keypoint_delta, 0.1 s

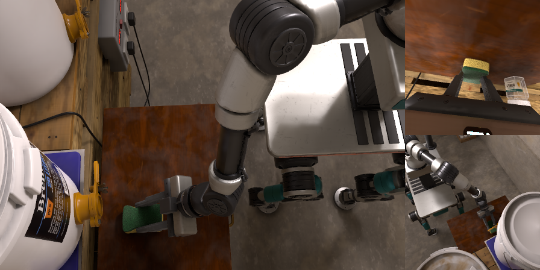R -148 983 126, -70 71 -8, 11 -1 -99, 49. Camera 1009, 0 95 33, 100 0 0

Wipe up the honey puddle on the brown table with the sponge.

R500502513501500497499500506
